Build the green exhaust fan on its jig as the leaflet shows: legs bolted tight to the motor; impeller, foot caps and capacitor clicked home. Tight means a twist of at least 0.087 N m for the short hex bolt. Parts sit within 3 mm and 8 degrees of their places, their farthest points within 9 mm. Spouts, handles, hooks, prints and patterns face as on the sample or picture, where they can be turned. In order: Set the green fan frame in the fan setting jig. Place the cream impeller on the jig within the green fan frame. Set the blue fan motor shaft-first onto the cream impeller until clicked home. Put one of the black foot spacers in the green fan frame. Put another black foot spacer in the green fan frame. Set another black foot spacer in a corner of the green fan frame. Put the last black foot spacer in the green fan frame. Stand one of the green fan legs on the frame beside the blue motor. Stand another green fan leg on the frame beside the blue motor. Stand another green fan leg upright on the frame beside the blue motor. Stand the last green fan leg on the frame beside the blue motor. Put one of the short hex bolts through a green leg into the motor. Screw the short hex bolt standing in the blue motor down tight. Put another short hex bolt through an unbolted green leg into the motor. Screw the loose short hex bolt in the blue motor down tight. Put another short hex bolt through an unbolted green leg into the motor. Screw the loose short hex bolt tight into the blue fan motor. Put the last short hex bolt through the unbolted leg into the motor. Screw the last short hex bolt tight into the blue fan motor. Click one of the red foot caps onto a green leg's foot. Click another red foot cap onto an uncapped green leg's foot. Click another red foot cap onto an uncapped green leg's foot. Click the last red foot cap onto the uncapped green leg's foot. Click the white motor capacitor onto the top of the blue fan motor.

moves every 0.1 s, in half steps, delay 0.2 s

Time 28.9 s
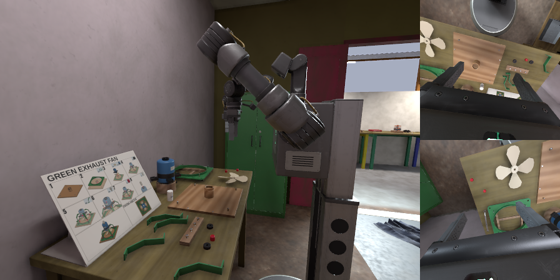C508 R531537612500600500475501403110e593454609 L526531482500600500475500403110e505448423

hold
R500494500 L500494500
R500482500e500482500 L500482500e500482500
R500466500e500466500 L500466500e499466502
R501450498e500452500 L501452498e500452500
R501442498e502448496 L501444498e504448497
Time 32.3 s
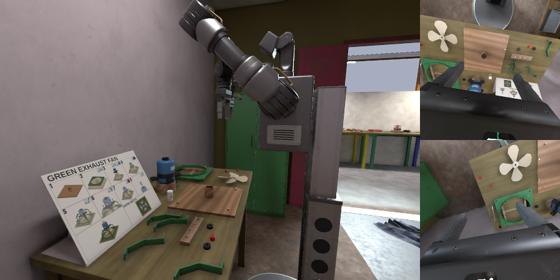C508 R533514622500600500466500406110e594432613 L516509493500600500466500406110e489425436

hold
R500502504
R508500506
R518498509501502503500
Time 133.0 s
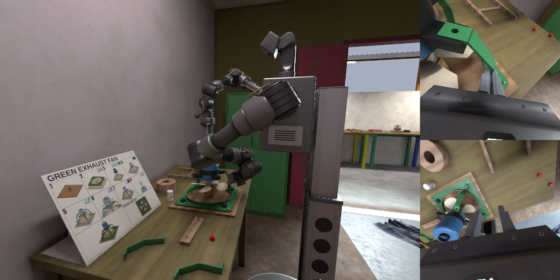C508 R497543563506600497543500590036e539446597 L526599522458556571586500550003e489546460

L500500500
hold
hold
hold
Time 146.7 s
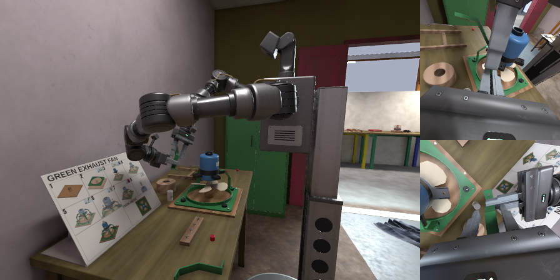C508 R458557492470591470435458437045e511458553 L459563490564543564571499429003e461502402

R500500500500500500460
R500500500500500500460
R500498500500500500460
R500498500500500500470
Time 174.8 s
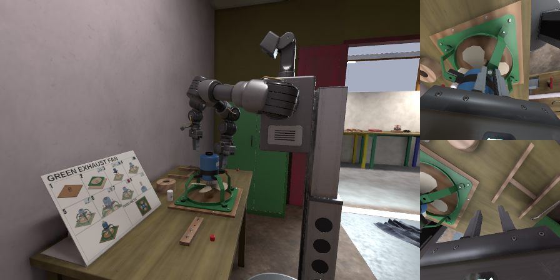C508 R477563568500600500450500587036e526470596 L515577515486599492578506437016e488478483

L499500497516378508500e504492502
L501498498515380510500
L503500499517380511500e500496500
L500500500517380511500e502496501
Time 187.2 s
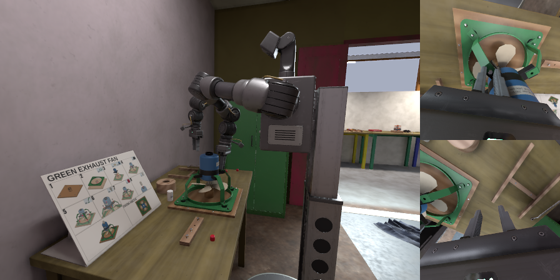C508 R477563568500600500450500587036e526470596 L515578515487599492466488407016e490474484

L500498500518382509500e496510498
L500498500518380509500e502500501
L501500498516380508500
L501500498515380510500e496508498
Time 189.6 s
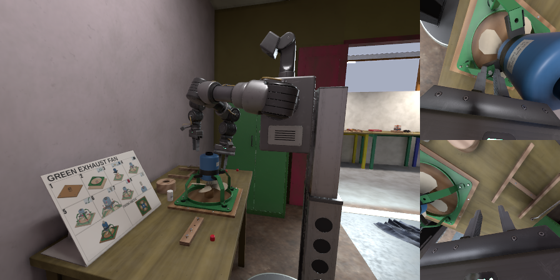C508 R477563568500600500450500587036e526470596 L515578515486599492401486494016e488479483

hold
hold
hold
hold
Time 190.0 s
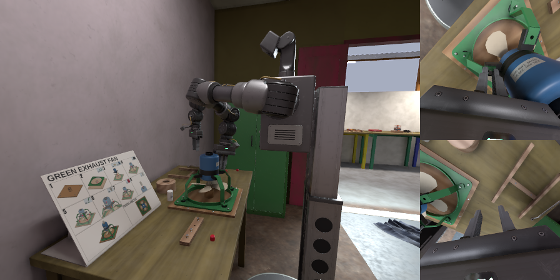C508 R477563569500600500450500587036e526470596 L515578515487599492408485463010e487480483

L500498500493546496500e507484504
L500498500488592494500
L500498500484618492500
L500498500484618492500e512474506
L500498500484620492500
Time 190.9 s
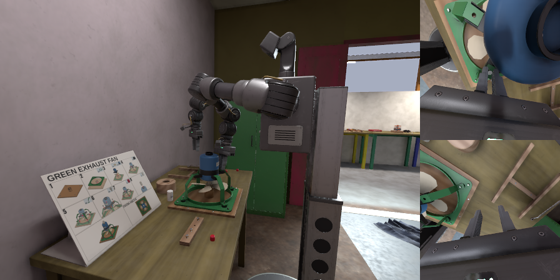C508 R477563569500600500450500587036e526470596 L515578515486599492435497576010e490474484

L500498500484618492500
L500498500484618492500
L501500498484620492500e498504499
L501500498482620491500
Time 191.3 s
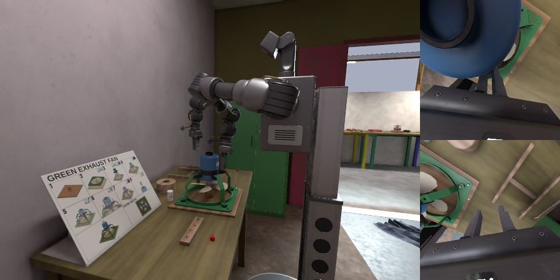C508 R477563568500600500450500587036e526470596 L515578515486599492511509599010e490474484

L501500498482618491500e498502499
L501500498482620491500e496504498
L501500498482620491500
L500500500482620491500e500494500
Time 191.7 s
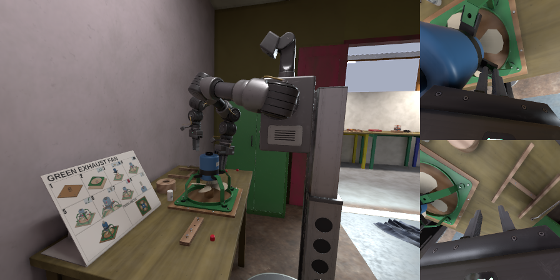C508 R477563568500600500450500587036e526470596 L515578515486599492580516558010e490474484

L500500500482622491500e496500498
L498500499482622491500
L498500499482620491500e502496501
L498500499482620491500e496502498
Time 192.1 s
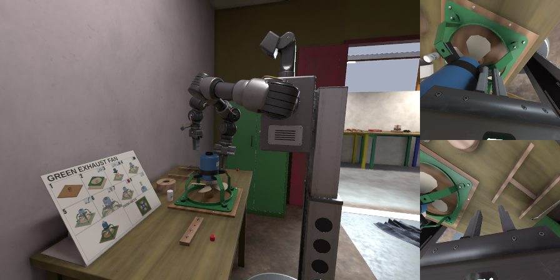C508 R477563568500600500450500587036e526470596 L515578515486599492597512478010e490474484

L498500499483620489500
L498500499485620490500e504496502
L498500499485620490500e500504500
L498500499484620492500
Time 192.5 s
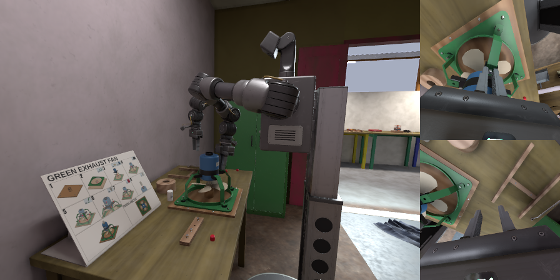C508 R477563568500600500450500587036e526470596 L515578515487599492549499413010e490474484

L498500499482620491500
L500500500482618491500
L500500500484604492506
L500498500496528498500
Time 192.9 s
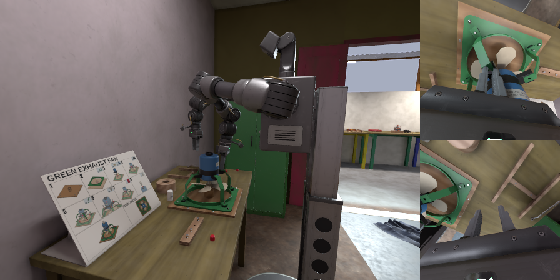C508 R477563568500600500450500587036e526470596 L515578515486599493479490403010e491473485

L500498500507444504500
L500498500514392507500
L500498500515380510500
L500498500517378511500
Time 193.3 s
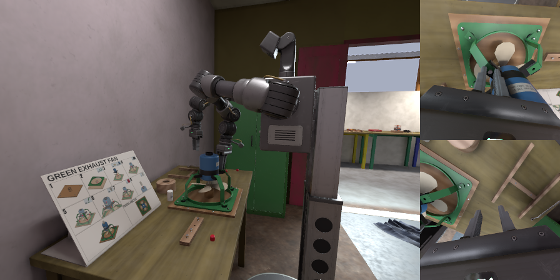C508 R477563568500600500450500587036e526470596 L515578515487599492465488407016e492471485

L503498499517380511500
L501498498517380511500
L501498498517380511500
L500498500518380509500e502500501
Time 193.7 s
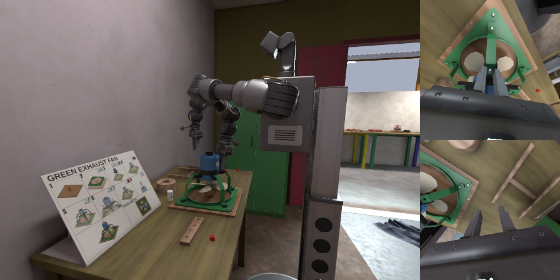C508 R477563568500600500450500587036e526470596 L515577515486599492546499411016e489476484

L500500500516382508500
L500498500516378508500e500502500
L500500500517378511500e504494502
L500500500517380511500e505492503
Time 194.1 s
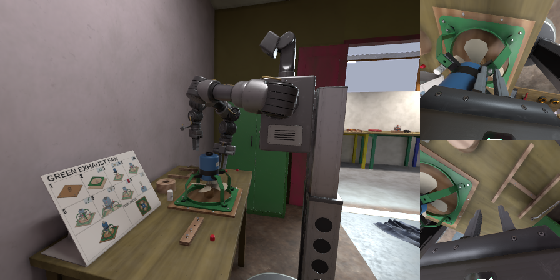C508 R477563568500600500450500587036e526470596 L515577515487599492596511474016e488478483

L500500500517382511500
L500498500518380509500e502498501
L500500500516380508500e502494501
L501500498516380508500
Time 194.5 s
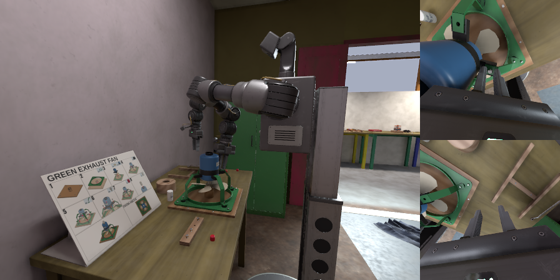C508 R477563568500600500450500587036e526470596 L515577515486599492583516554016e488478483

L501500498515380510500e498502499
L500500500517380511500e502494501
L500502500517380511500
L500502500518380509500e500502500
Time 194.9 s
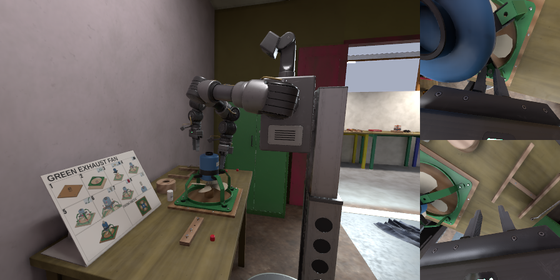C508 R477563568500600500450500587036e526470596 L515577515486599492514510598016e488478483

L500502500516380508500e502496501
L498502499516380508500
L501502498515380510500e495508497
L501502498515380510500e500496500
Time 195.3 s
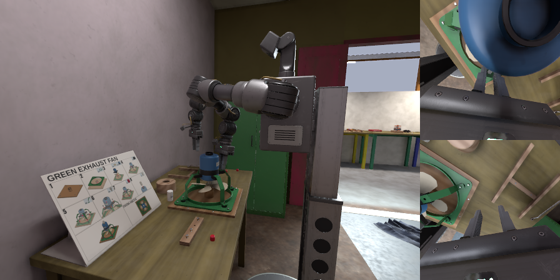C508 R477563568500600500450500587036e526470596 L515577515486599492437497577016e488477483

L500502500515382510500
L500500500517380511500
L500500500516386508492e493520496
L500500500511428506500
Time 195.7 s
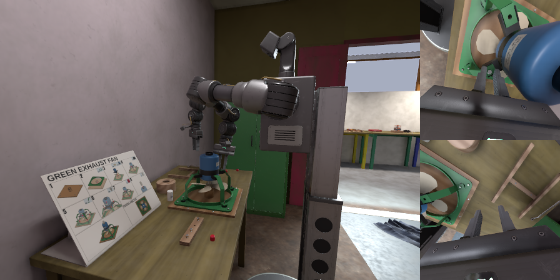C508 R477563568500600500450500587036e526470596 L515578515486599492402488516016e488478483

hold
hold
hold
hold
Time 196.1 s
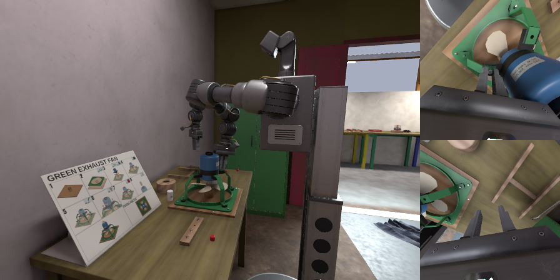C508 R477563568500600500450500587036e526470596 L515578515486599492408484464010e487481483

hold
L501500498493546496500
L500500500488592494500
L498500499484618492500e511478506
L498500499483618489500
L499500497482618491500
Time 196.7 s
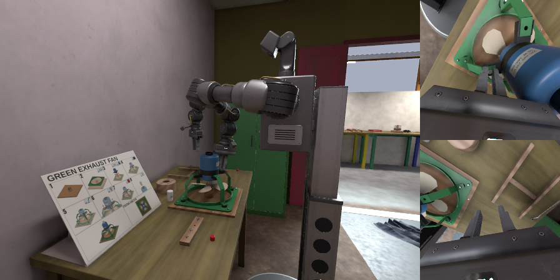C508 R477563568500600500450500587036e526470596 L515578515486599492401486493010e488480483

L500500500484618492500e512474506
L500500500484620492500
L500498500485620490500e504498502
L500498500483618489500
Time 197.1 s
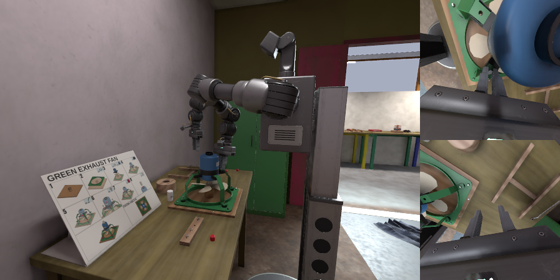C508 R477563568500600500450500587036e526470596 L515578515486599492427495568009e490475484

L500498500483620489500
L500500500484620492500e500502500
L500500500484620492500
L500500500484620492500
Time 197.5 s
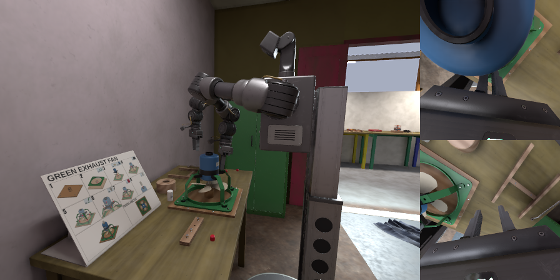C508 R477563568500600500450500587036e526470596 L515578515487599492491507599009e490473484

L500500500482620491500e496500498
L500500500482620491500
L500500500483620489500e495508497
L500500500485620490500e496504498
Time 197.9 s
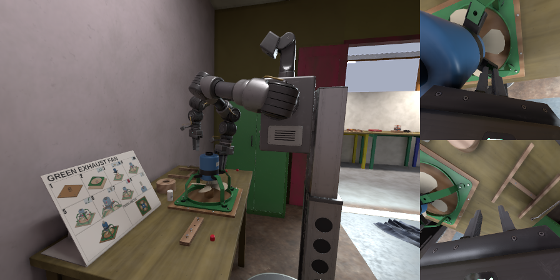C508 R477563568500600500450500587036e526470596 L515578515486599492574516566009e491473485

L500500500485620490500
L500500500484618492500e500498500
L498500499482620491500e498504499
L498500499482620491500
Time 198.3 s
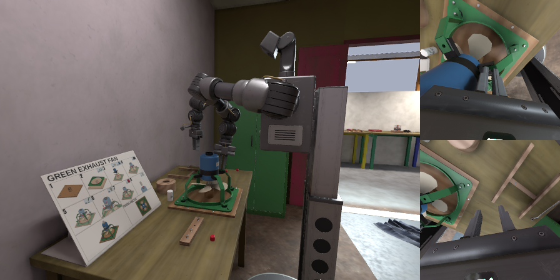C508 R477563568500600500450500587036e526470596 L515578515487599492599513488009e490474484

L498500499482620491500e500498500
L498498499484620492500e498502499
L500498500485618490500
L500500500483618489500e500498500
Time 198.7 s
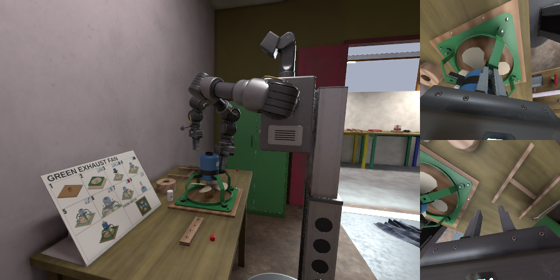C508 R477563568500600500450500587036e526470596 L515578515486599492558501419009e490474484

L500500500482620491500e498500499
L500500500482620491500
L500498500486606493507
L500498500496530498500
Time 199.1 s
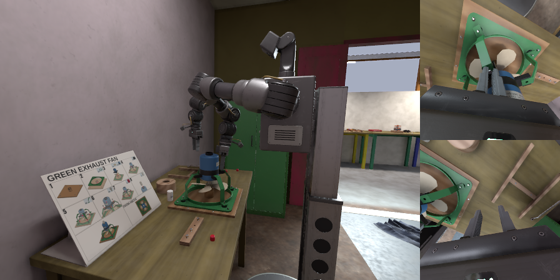C508 R477563568500600500450500587036e526470596 L515578515487599492490491401009e490474484

L500498500507446504500
L500498500514398507500
L499498497515386510500
L501498498515386510500
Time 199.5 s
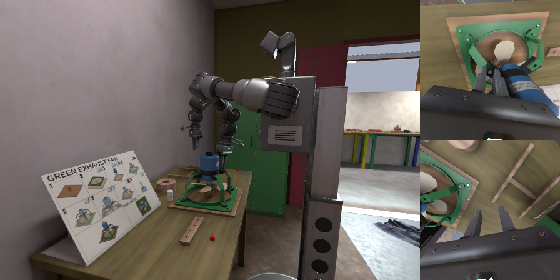C508 R477563568500600500450500587036e526470596 L515578515486599492448486416016e490473484

L502498501516386508500
L502498501516384508500e495514497
L500498500515386510500e502494501
L501498498515386510500
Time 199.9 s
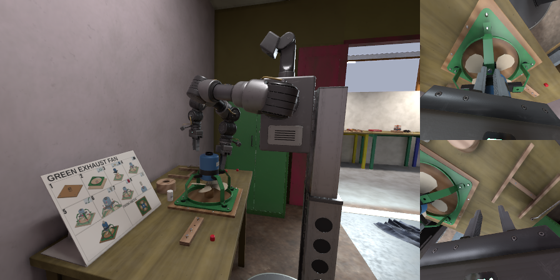C508 R477563568500600500450500587036e526470596 L515577515486599492532497405016e488478483

L500498500515386510500e500500500
L500498500516386508500e504494502
L500500500516386508500
L501502498516386508500e498508499
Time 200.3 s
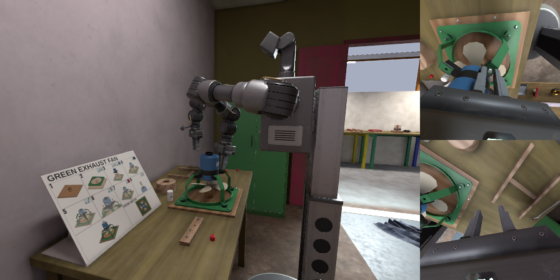C508 R477563568500600500450500587036e526470596 L515577515486599492589509456016e488478483

L501502498515384510500e502496501
L500502500515386510500
L500502500515394510500e498502499
L498504499511430506500
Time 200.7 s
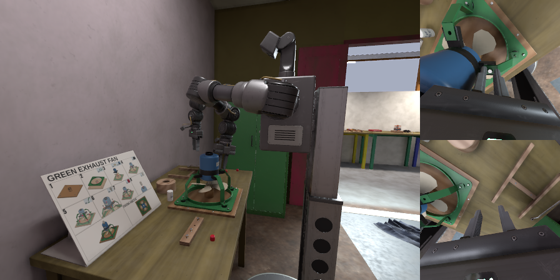C508 R477563568500600500450500587036e526470596 L515577515487599492593515534016e488478483

L498504499505468503500
hold
L500502500500500500492
L501500498498502499500
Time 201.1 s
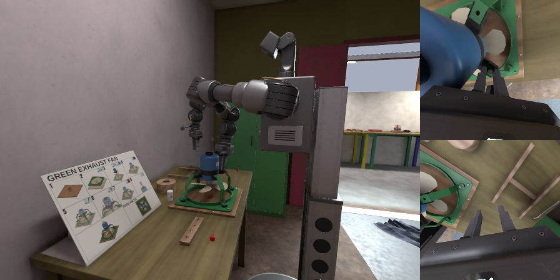C508 R477563568500600500450500587036e526470596 L515578515486599492563514576016e488479483

L501500498498504499500
hold
hold
hold
